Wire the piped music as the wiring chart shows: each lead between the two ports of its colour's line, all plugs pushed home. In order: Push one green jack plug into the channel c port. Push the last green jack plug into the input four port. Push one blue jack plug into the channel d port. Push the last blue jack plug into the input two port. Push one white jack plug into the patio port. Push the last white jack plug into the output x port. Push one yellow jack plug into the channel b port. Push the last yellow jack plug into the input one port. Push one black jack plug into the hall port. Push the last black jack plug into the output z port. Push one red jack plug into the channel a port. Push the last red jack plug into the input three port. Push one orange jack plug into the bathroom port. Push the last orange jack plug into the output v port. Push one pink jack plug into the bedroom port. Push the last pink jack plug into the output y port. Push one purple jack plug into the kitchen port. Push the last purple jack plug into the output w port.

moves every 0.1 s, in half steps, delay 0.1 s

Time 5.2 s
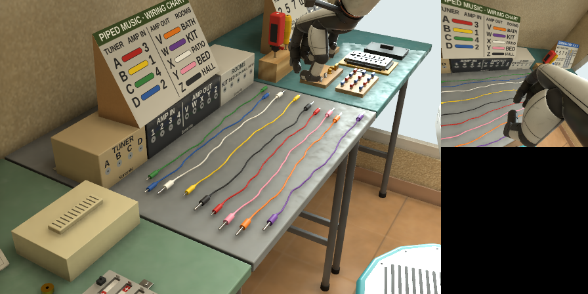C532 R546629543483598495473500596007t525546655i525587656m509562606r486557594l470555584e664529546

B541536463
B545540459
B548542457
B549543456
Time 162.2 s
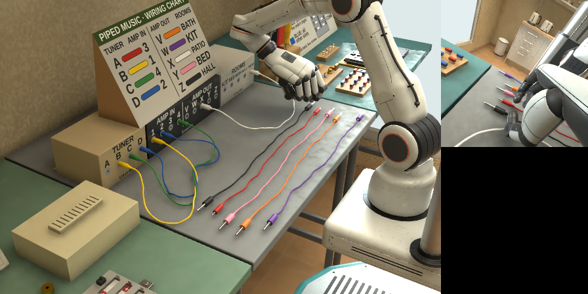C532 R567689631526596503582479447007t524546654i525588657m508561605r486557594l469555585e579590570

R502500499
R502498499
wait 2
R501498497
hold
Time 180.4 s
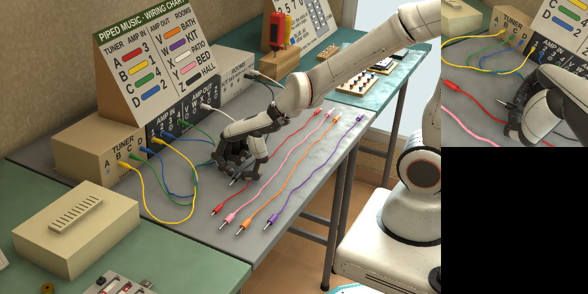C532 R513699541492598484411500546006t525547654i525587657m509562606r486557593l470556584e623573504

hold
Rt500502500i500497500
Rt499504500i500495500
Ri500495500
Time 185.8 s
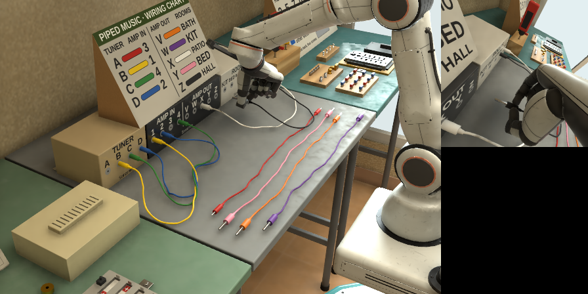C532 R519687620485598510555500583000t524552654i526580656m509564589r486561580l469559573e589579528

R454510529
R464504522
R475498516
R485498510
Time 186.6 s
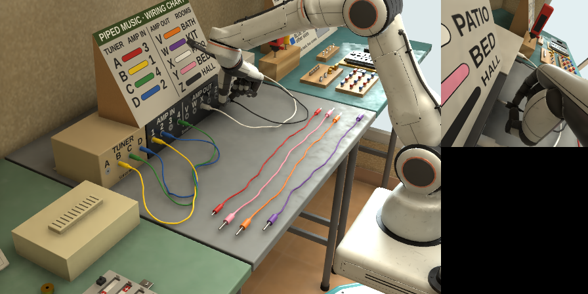C532 R508688627484598510556500583000t524552654i526580656m509564589r486561580l469559573e580584534

hold
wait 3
R502496499
hold
hold
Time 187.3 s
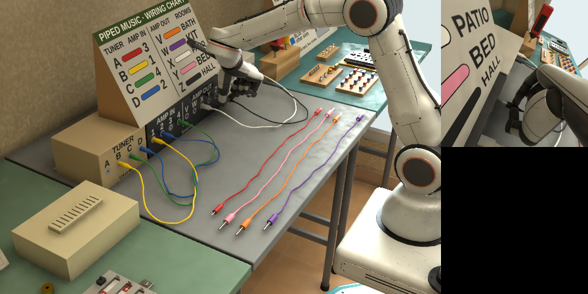C532 R508688627484598511556500583000t524552654i526580656m509564589r486561580l469559573e580584534

hold
R497498502t503518491i503483490
R492498505t504522489i504479488
R489498505t504522488
R490498504i505478487
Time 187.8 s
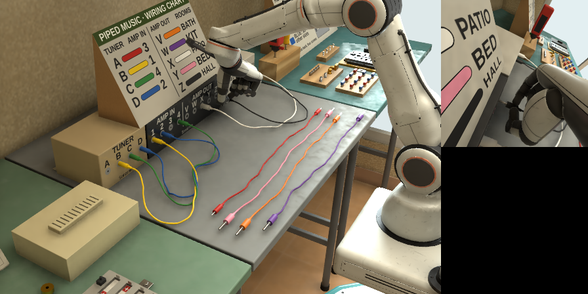C532 R507688627484598511556500583000t524553654i526580656m509564589r486561580l469559573e580585534

R492496505
R492496505
hold
hold
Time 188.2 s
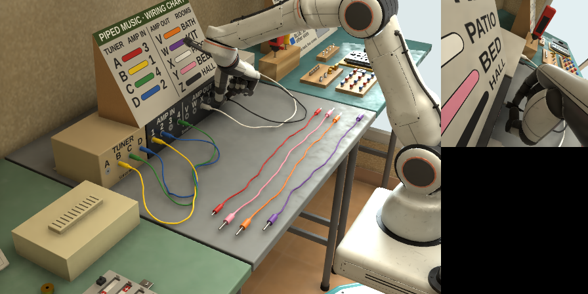C532 R505688628484598511557500582000t524553654i526580656m509564589r486561580l469559573e578586535

hold
Rt502511495i502488494
R502498499t499500500i500499500
Rt500499500i500501500
R503498498t500499499i500501499
R505498497t500499499i500501499
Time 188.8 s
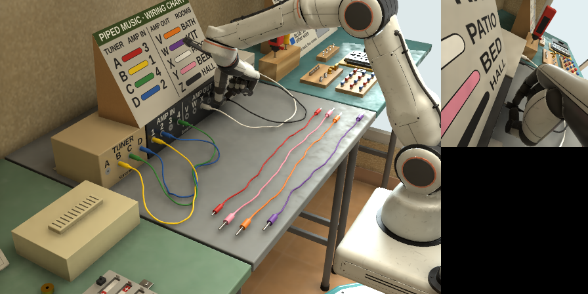C532 R505688628484598511556500583000t524551654i526582657m509564589r486561580l469559573e578586535

R507498496t500498500i500502500
R512498493i500502500
R515498490
R516498492m500499505r500499502l501498503
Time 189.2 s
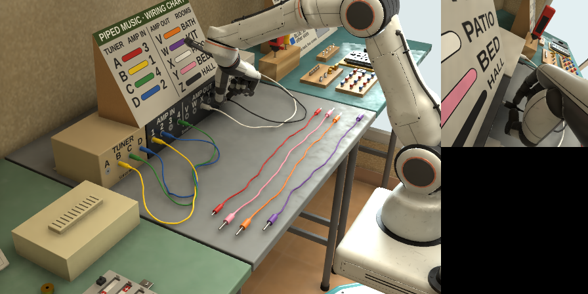C532 R507688627484598511556500583003t524549654i526584657m509564589r486561580l469559573e580585534

R515498493499498498500t500503501i500497500m499498516r500496514l501496512
R515498493498494497500t500505501i500495500
R512498493498490497500m500500509
R507498496t500504500i500495500
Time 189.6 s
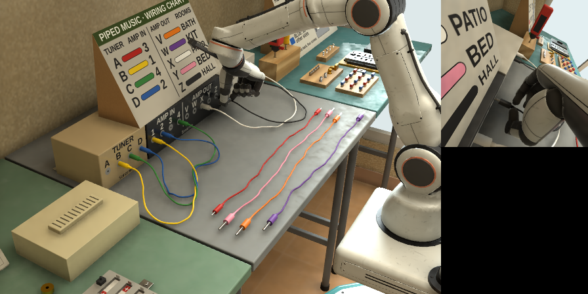C532 R510688626485598509554500584000t524553655i526581657m509561604r486557593l470555584e582583533

Rt500504500i500495500
Rt500504500i501495500
Rt500504499i501495499
R501496502t500499500i501494499
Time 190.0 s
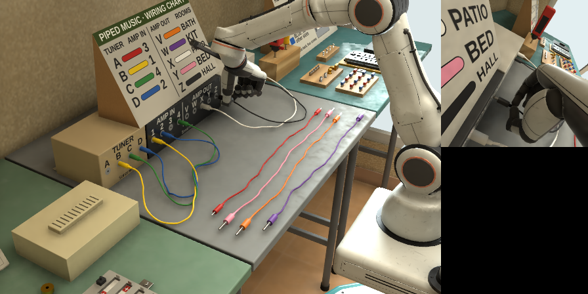C532 R510688625485599509552500585000t524557655i526577658m509562605r486557594l470555584e583583532

R498494501t500502498i500497498
R495494503t501505497i501495497m500500496r500501496l501501497
R490494506m500499495r500500496l501501496
R486494508m500500495r500500496
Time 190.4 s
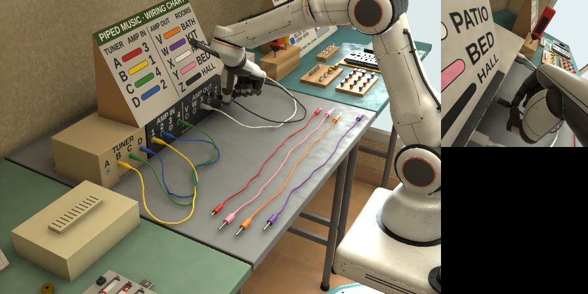C532 R510687626485599509552500585000t523556655i527575657m509562603r486557591l470556583e582583533

R485494510m500500495r500500496l500500497
R486498508t502506498r500501496l500501497
R482498509i501494497m500501496l500501497
R477496512t502507497m500501497r500501497l500501497
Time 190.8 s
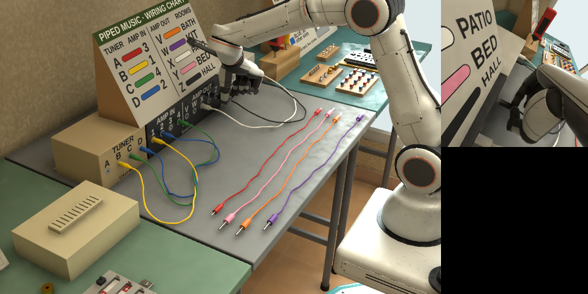C532 R508687627486599508553500585000t523556655i526576657m509562596r486558586l470557578e581584534

R475496516i501493496m500501497r500501497
R483500511t503508496m500501497l500501498
Ri502492495m500501497r499501497l500501498
hold
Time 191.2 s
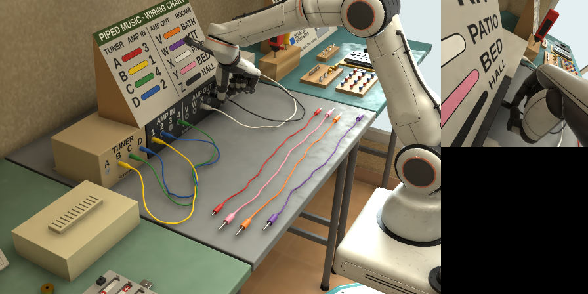C532 R506687628485599509553500585000t523556655i526576657m509564592r486559583l469558575e579585535

Rt503509496m500500498r500502498l500501498
Rt502507497i501494497r500501499
R495498503t500502499i500498499m499500500l501500500
R498498501t500499500i500501500m500500501r500499501l500499501
R502498499t500498500
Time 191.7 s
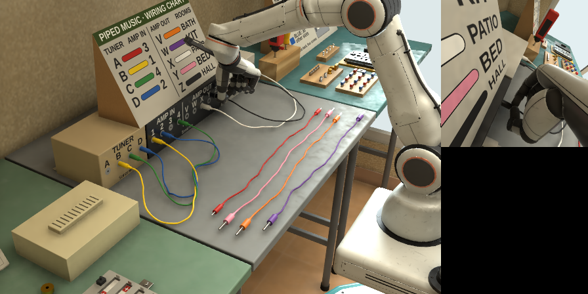C532 R506687628485598509552500585000t523556655i526576657m509564591r486560581l469559573e579585535

R504496495t500497500i500502500
R511480488500498500500t500497500i499503500
R520464476500494500500t500495500i499506500m500500503r500499502l501500502
R519464443500482500500t501492500i499509500m500497505r500497504l502498504
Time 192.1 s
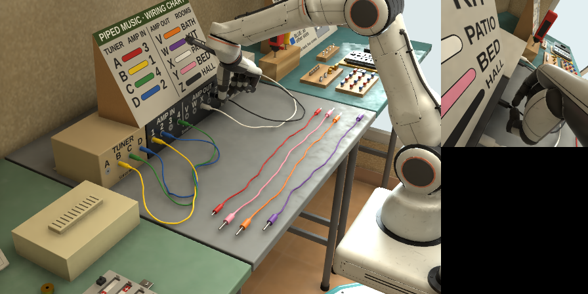C532 R507684626485598509551500586000t523553655i526579657m509564592r486559582l468558574e581584533

R510480411500468500500t501494500m500499505r500497505l501499504
R502494390498458501500t501497500r500500507
R498502383497452499500m499500508l500500502
R495506378497450499500i500500499m499500508r500501505l500500502
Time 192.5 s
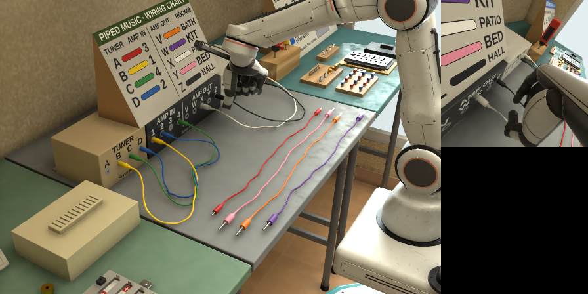C532 R509681607483598505528500596007t524546655i525587657m509562597r486557589l469557579e594577522

R495506378496450500500m500500503l500500502
R496508380496450500500m500500502r500500502l500500502
R496508380494450499500m500500502l500500502
R495510378494448499500l501500502
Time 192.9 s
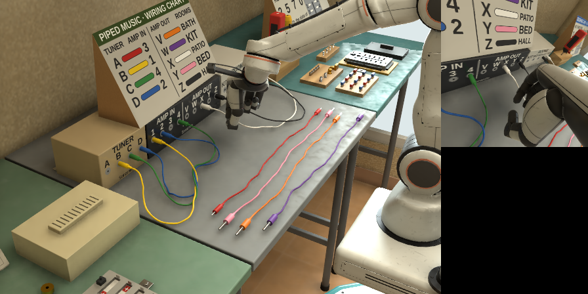C532 R508683577484599497486501599007t524546655i525588656m509561604r486557593l469557582e612573510

R492510378493448500500
R492510378493448500500l501499501
R493508379494450499500l500499501
R493508379494450499500l500499501
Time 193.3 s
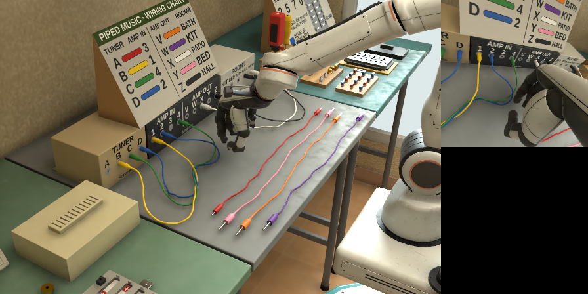C532 R507685551487599489451503587007t524546655i525588656m509562605r486557593l470556584e623573506

R491508380494450499500
R492506389494454499500
R492506401494458499500
R494508414494464499500
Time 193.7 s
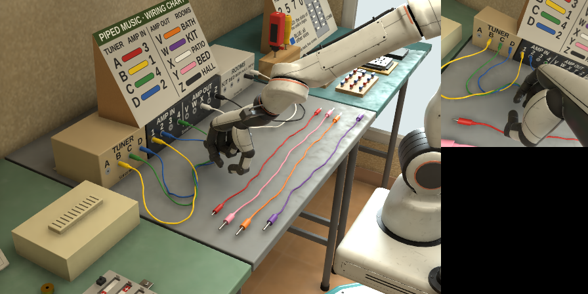C532 R506686529493599486427504569007t524546655i525588656m509562605r486557593l469556584e628573506

R495508428494470499500
R496514448494478499500
R496520467496486500500
R498514485496494500500
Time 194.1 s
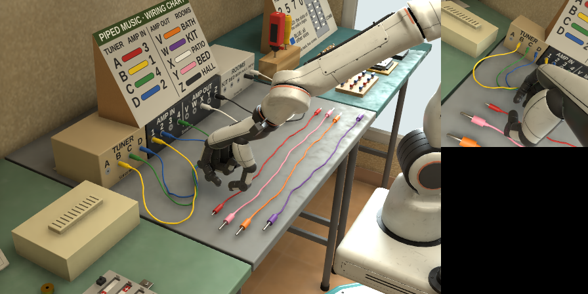C532 R505690515497599483415506552007t524546655i525588656m509562605r486557593l469556584e627573507

hold
hold
hold
hold
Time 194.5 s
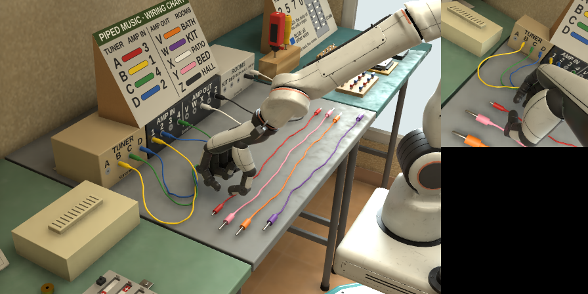C532 R505690514497598482415507551007t524546655i525588656m509562605r486557593l469556584e627573507

R498500501
hold
R501500502
hold
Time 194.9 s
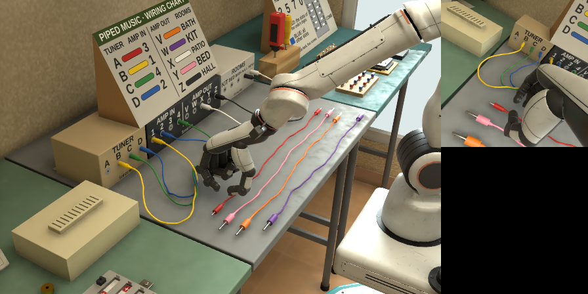C532 R505691514497598482415507551007t524546655i525588656m509562605r486557593l469556584e626573507

hold
hold
R494510490501500502500
R488524477503500505500
R489532474
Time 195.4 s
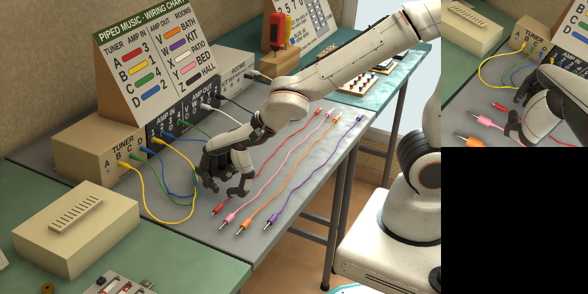C532 R503693512496598483414505552007t524546655i525588656m509562605r486557593l469556584e624573507

R493532481500502504500
R495526489
R500520496
hold
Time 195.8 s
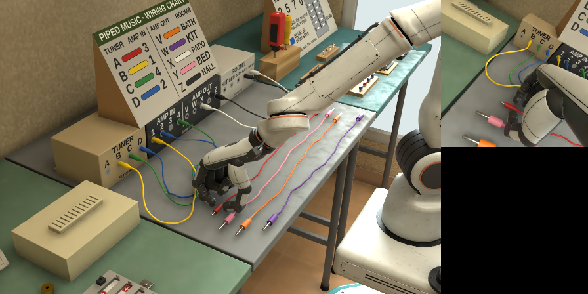C532 R502699509494598483415503552007t524546655i525588656m509562605r486557593l469556584e619573508

R501502502
hold
Rt500502500i500498500
Rt500504500i500496500
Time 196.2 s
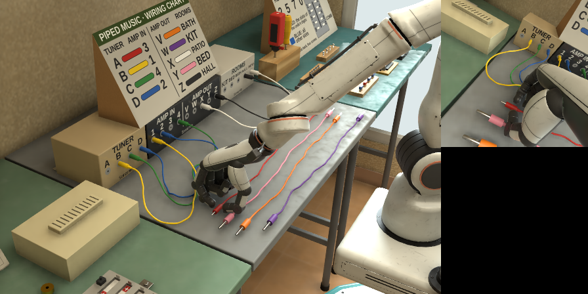C532 R502699509494598483415503552006t524547655i525587656m509562605r486557593l469556584e619573508

hold
Rt500503500i500496500
Rt500503500i500496500
R503502501i500496500
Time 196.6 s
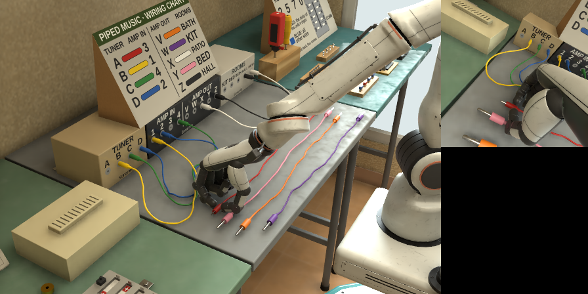C532 R502699509493598483415503552000t524551654i526582656m509561605r486557593l469556584e619573508

Rt500503500i500496500
Rt500499500i500499500
Rt501503498i501496498m500500498r500500498l501500499
Rt501506497i501494497m500499495r500500496l501501496
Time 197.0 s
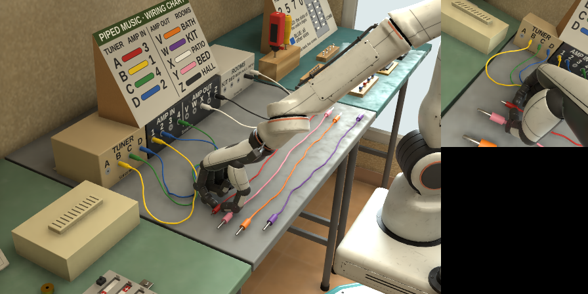C532 R502699509493598483415503552000t524552654i526581656m509562605r486557593l470556584e619573508

Rt501507497i501493497r500500496
Rm500500495r500500496l501501496
Rm500500495r500500496l501501497
Rm500500496r500501496l500501497
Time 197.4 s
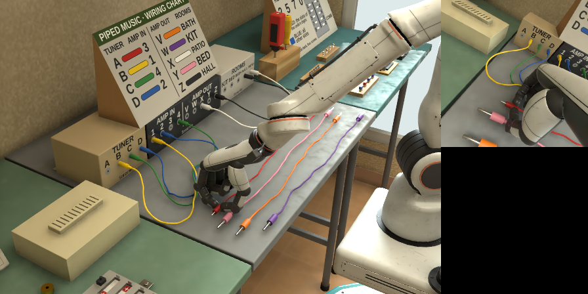C532 R502699509494598483415503552000t525553654i526579656m509561598r486557587l470557578e619573508

Rm500500496r500501496l500501497
R501498502t501508497i501493497m500500496r499501496l500501497
R503482505t501511495i502490495m500500496r499501496l500501497
R501466506500504500500i502489495m500501497l500501497
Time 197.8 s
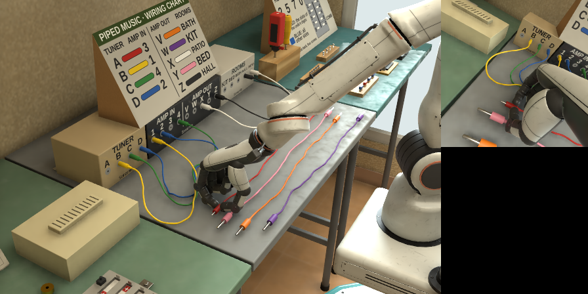C532 R502698510494598483415504552000t524554654i526579656m509561592r486558582l469559574e620573508

R490458506500518500500t502511495m500502498r500502498
R474462504500534500500m500502498r500502498
R462468503500548500500t502512495m500502498
R455474500501556502500
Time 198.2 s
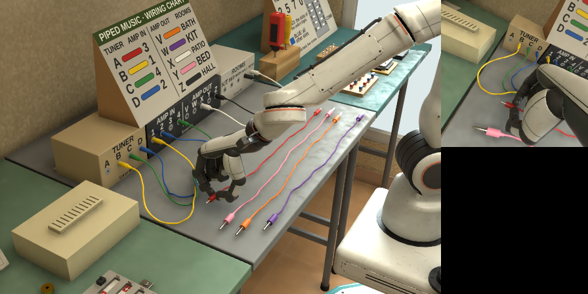C532 R498691511491598484425503567000t524554654i526579656m509563590r486560580l469559573e621573508

R452480499503558501500
R450484498503558501500
R451486497500556500500
R451488497500558500500
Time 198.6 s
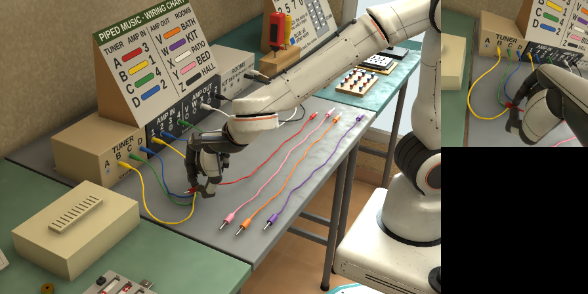C532 R487687511484598492465502594000t524554654i526579656m509564589r486560580l469559572e602574505

R451488497502558499500
R450490498502556499500
R450488498501556502500
R452488499501556502500
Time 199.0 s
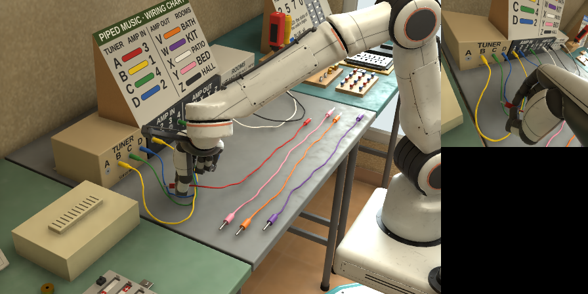C532 R476684511482598500507501600000t524554654i526579656m509564589r486560580l469559572e582580499

R457490499502552499500
R458492498502546499500
R462492500500540500500
R469494503500532500500
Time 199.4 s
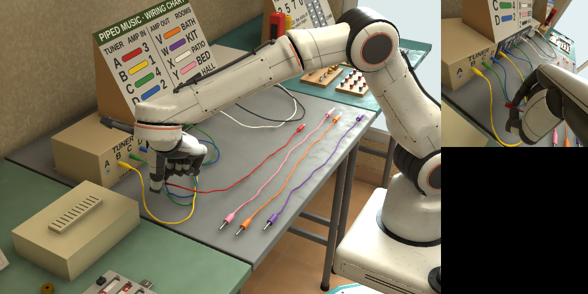C532 R468682510484598507538500593000t524554654i526579656m509564589r486560580l469559572e568587496

R472502508500522500500
R475510509500514500500
R485508507
R497502502499502503500
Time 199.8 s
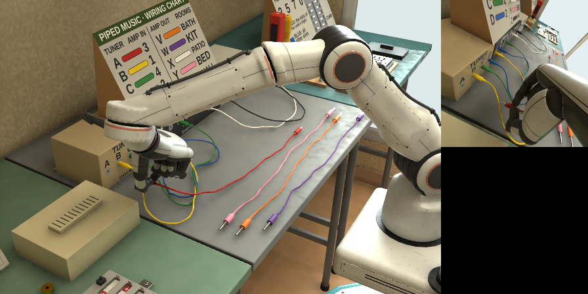C532 R462683512486599509552499586000t524554654i526579657m509564589r486560580l469559572e557596495

R503496501t501510495i502490494r499502499
Rt500506497i501494496
Rt500504498i501495497
hold
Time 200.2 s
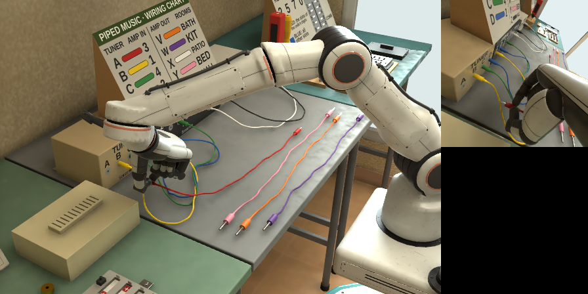C532 R462683512485598509552500585000t524554654i526579657m509564589r485561579l469559572e557596495

hold
R503496501
hold
hold
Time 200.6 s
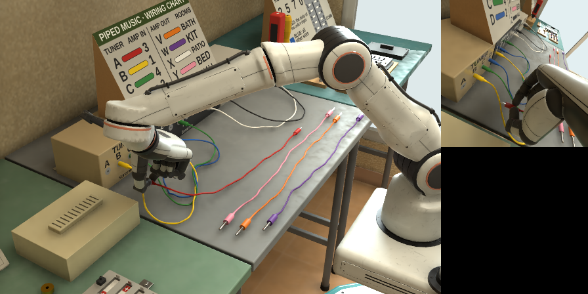C532 R462683512485598509552500585000t524554654i526579656m509564589r485561579l469559572e557596495

hold
R479504515501502502500
R454512529502504503500
R441518537503504505500t501505498i501494497
R439516538503504505500t501507497i501493496
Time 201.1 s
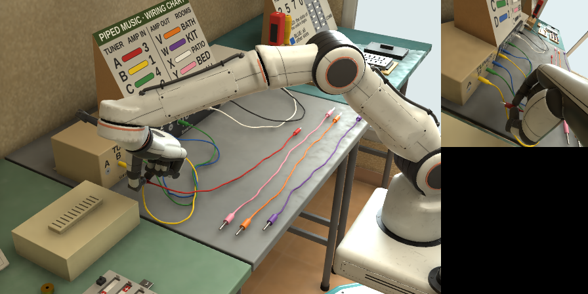C532 R455685516484598510554500584000t524554654i526579657m509564589r485561579l469559572e550603496

R445508537503502505500t501508496i502492495
R456504528t501509496i502491495
R471498521t501510495i502489494
R482498513t501511494i502488493
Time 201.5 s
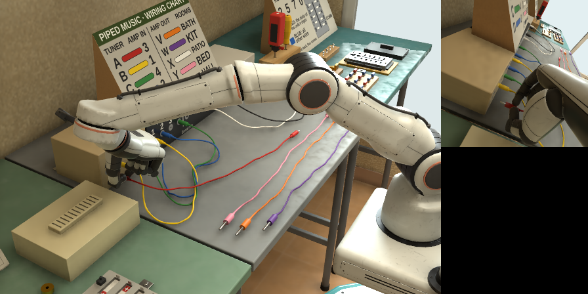C532 R443687523483598512555499583000t524554654i526579656m509564589r485561579l469559572e542613498

R488496507
R492498505t501508497i502492496
Rt500504498i501495497
hold
